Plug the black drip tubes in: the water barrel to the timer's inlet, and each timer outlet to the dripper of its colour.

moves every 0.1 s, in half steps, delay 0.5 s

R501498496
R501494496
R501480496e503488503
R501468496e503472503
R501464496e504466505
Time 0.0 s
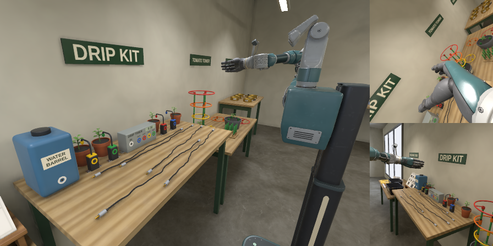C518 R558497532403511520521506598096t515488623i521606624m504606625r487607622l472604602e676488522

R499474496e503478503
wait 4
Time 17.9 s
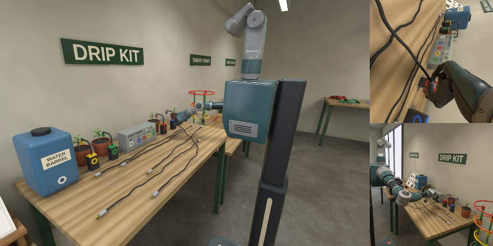C518 R482606560447571547435501424003t518535606i519559608m506545563r490543556l478542550e597567536

R498500501l500500501
Rt502507496m500500501
hold
hold
hold
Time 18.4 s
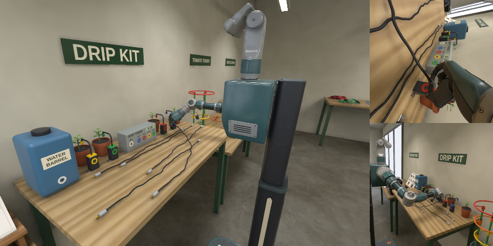C518 R474606562443574536446500416002t517535606i521559608m506545562r490544555l478542550e587570535

hold
hold
R503500495
hold
R501498498
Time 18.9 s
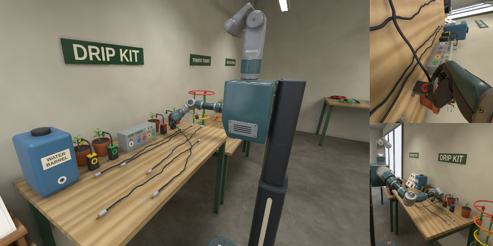C518 R474607563443574536447500415003t519534606i518559607m506545563r490544555l478542551e587570535

hold
R499500498
R495510497499500498500
R491524496496500495500t499508496r500499501
R485534498496500493500
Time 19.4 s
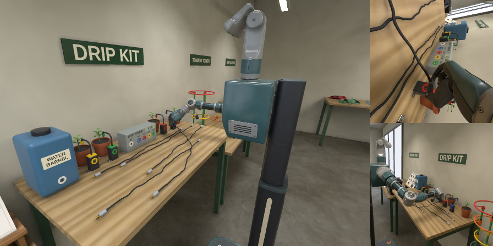C518 R474607563443574536447500415003t519534606i518559607m506545563r490544555l478542551e587570535

R483538499496500493500
R487530499496500495500
R493520498
R497506497499500498500
hold
R501498498
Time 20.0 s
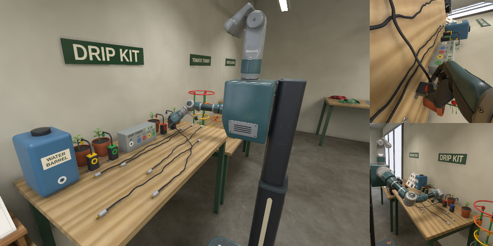C518 R472612563446577534447500415003t518534606i518559607m506545563r490543556l478542551e581572534

hold
hold
hold
hold
hold
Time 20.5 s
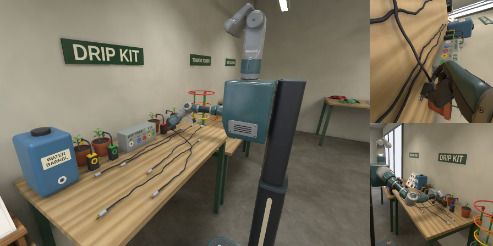C518 R470616563448579533447500415003t518534606i518559607m506545563r490543556l478542551e579573534

R496502501499492498500
R490506503499484496500
R487504504499486496500
R490500503
R492498502
R494498502
R494496502
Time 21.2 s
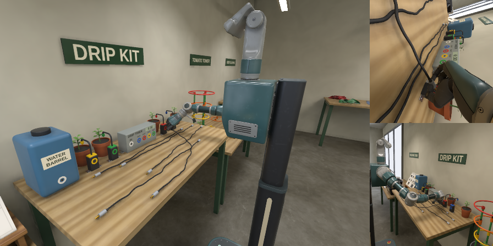C518 R470617563448579531450500414003t518534606i518559607m506545563r490543556l478542551e576573534

R496494501
R498490501
R496490499t499509496i502490495
R496490501t500511494i503488493
Rt500513493i503486491
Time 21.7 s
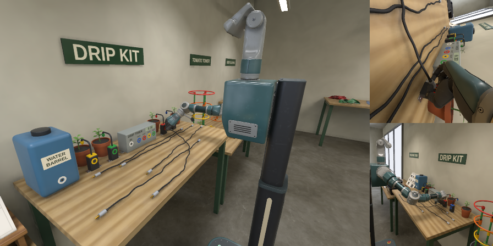C518 R467618565447580528454500411003t518534606i518559607m506545563r490543556l478542551e571573533

Rt500516492i502485490
Rt500518490i500484489
Rt501519489i503481488
Ri504481487
R498496499t502522486i504479484
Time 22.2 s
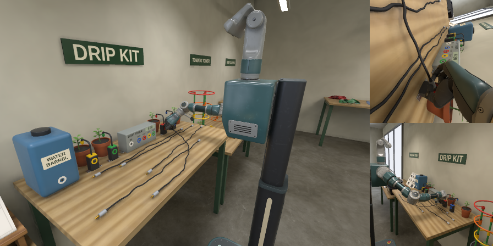C518 R467616566448580528453501412003t519534606i521558607m506545563r490543556l478542551e571572534

R494494502t502525484i505477482
R490494503503500503500t503526483i506475481
R489492505507500509500t502526482
R488492508508500512500t502526482
hold
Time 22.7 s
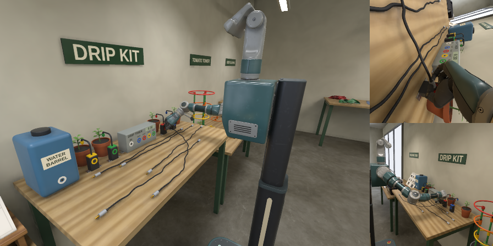C518 R467617565448580528454501411003t518534606i519559608m506545563r490543556l478542551e571572534

R495488505504502505500
hold
hold
R499494502t500520488i505479486
R503496497t500507496i502492496
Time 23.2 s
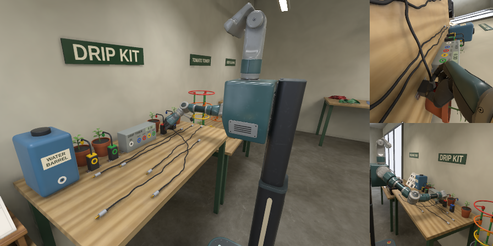C518 R466617566444577530454501411002t520536606i518559608m506545563r490543556l478542551e571574533

R516500489509500504500t500499500i500501500
R526502480516498504500t500499500e545502504
R523504479t500498500i499502500e537498504
Rt501498500i500502499
Rt500498500i500503500m500499502r500499502l500499501
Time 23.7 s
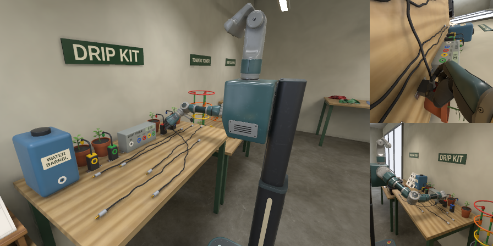C518 R466617566443576531454501411002t520535606i518559608m506545563r490543556l478542551e572574533

Rt499498500i500502500m500498506r500497503l501498503
Rt498499500m500498507r500498506l501498506
Rm500499507r500499504l500499504
R501496498t499503500i500497499m500500506r500500507l501499505
R501494498t499505500i500495499
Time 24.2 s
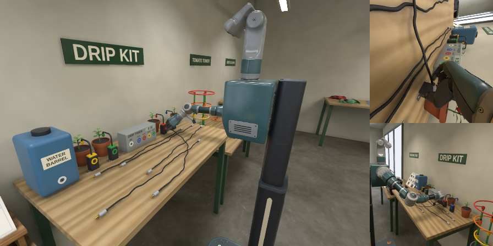C518 R469617564442573536454507411007t520532606i518563608m506545563r490543556l478542551e579574534

Ri501495500r500500503
R501494496t500498500i501495500l500500501
R501496496t500501498i500498498
R499498498t501507496i501494496m500500498r500500497l500500498
Rt502513493i502491493m500500497
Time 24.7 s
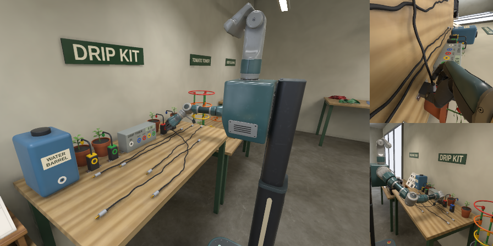C518 R469617564442573536454507411003t518533606i518561608m506543573r490540565l479539559e579574534

R496496499t501510496i502492496m500500497r500500497l501500497
R492496502t500506498i500495499m500500497r500500497l501501497
R491496505491500505500t500506497i500494498m500500497r500500497
R488496508480500512500t500508496i501493497m500500497r500500497l500500498
R487494512473500516500t500510495i502492497m500500497r500500497l500500498
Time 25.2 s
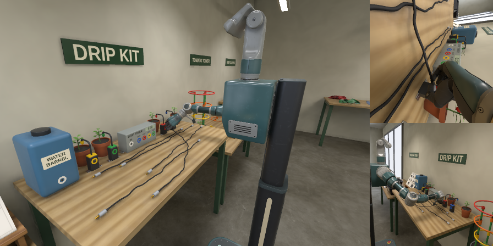C518 R469617564442573536454507411001t518535606i519558607m507543572r490540564l479539558e579573534

R485494514469502517500t499511494i501492497m500500497l500500498
R483494513467502517500t499512494i500491497m500500497r500501498l500501498
R481492514471502516500t499513493i501490497m500500497r499501498l500501498
R480490516493502506500m500501498
R480492516517502495500r500501499l500501499
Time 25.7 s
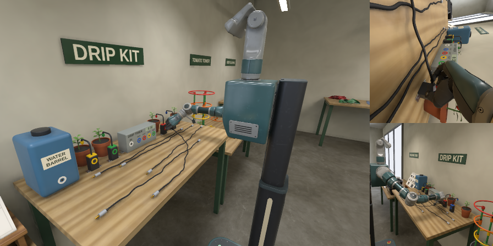C518 R468616564437573527455494411000t520535606i520556605m507543567r491540560l479540554e575575532

R479492512532502487500m500502499
R480490512531502485500
R480490512523502492500i497492499r499501499
hold
hold
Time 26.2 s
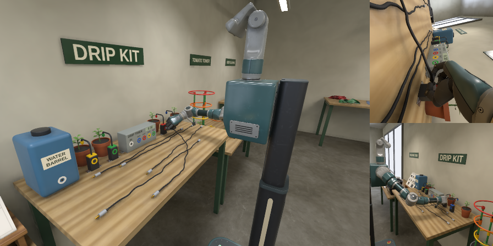C518 R468616565433572518456480413000t522538604i523554603m507544563r490541557l478541551e572577531

hold
R477486515501502502500
R477486515499502502500
R477488515490502507500
R477490513480502512500
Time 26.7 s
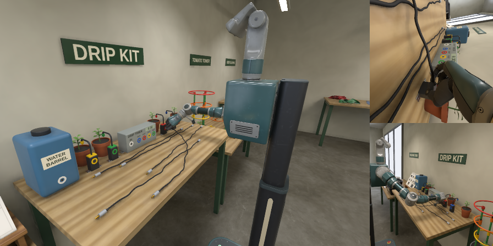C518 R468617565438573529455497411000t520539604i520554603m507546563r490542556l478542551e574576532

R477492513475502515500
R477492515479502512500
R477492515497502503500
R480494510517502493500e495482512
R484492509526502489500
R484490509522502490500
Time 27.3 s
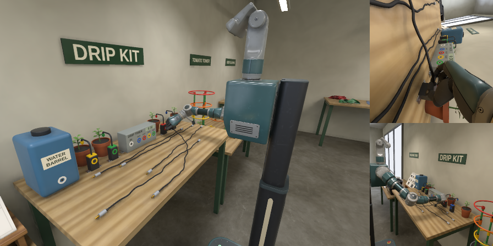C518 R467617564434573520456484412000t520539604i520554603m507546563r490542556l478542551e572578531

R484490509515502494500
hold
R484490511
hold
hold
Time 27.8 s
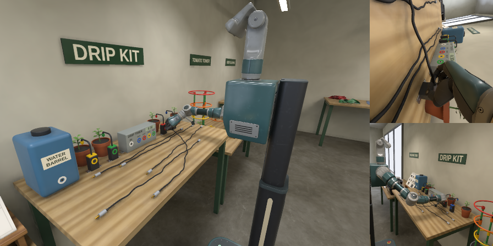C518 R466618565438573527455494411000t521539604i520553603m507546563r490542556l478542551e573576532

R495494504r500501500
R504494499t498505497i500497501m500499503r500500502l500500501
R507488496t498496501i499505504m500499506r500498506l501497503
R507478494t498490504i498512503m500499509l501498507
R510464493502500499500t498489503i498513503m500499505r500499507
R512458492503500497500t497491501i498509501m500500505l500500504
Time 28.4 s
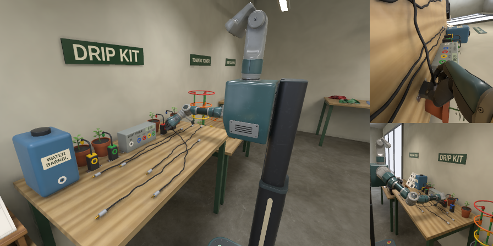C518 R467618565438573529454497411000t520539604i520553603m507546563r490542556l478542551e574575532

R515458496503500497500t499496499i499503500m500500503r500500502
R516460498t500500499i500499500r500500502l500500501
R514466498502500499500
R509476495i500499500r500500501
R505484496
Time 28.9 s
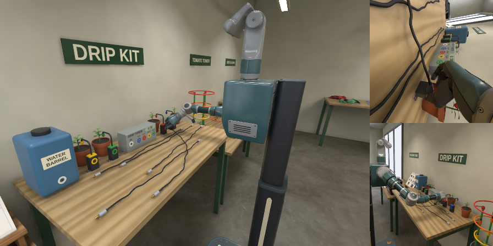C518 R468613564439573530454498411012t517528607i517566608m507544571r490540565l479539558e578573534

hold
R501496498
hold
hold
R521492480502490499500t500498501i500502500
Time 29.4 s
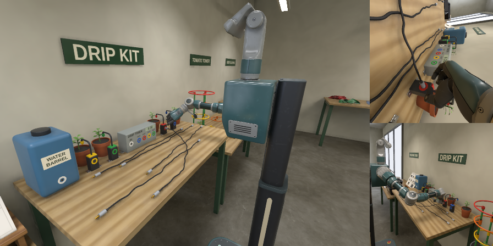C518 R471605564439573531454500411012t517528606i517566608m507544574r490540566l478539559e582570536

R539488460500482500500
R539486433500472500500t500498500i500502500e536490502
R523490411499466502500e521496500
R500496396499464502500
R484502390498464501500
R476502391500464500500
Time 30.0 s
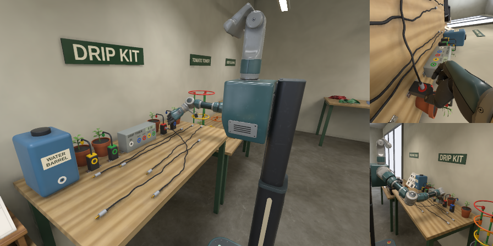C518 R475604561438573528459500409014t517527607i517567608m507544574r490540566l478539559e586569536

R476502391500466500500
R478502392499466502500
R480502391499466502500
R478502392499466502500e454516490
R476502392500466500500
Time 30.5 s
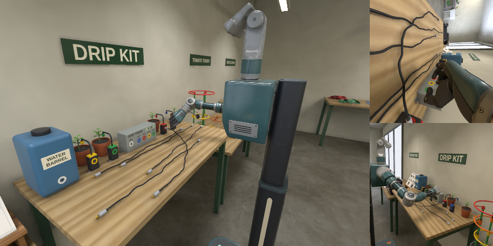C518 R475603535431572507489500401015t517526606i517568608m507544574r490540566l478539559e585571535

R478502392500466500500
R478502390498466501500
R478504390499466502500
R476504392499466502500
R476504392501466502500
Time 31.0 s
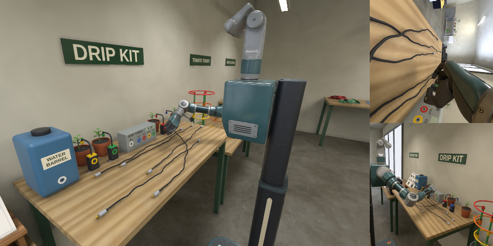C518 R469605507432572486519500402015t517526606i517568608m507544574r490540566l478539559e574576532

R476502392500466500500e424506467
R476502391500466500500
R476502392501466502500
R476504391499466502500
R477504394498468501500
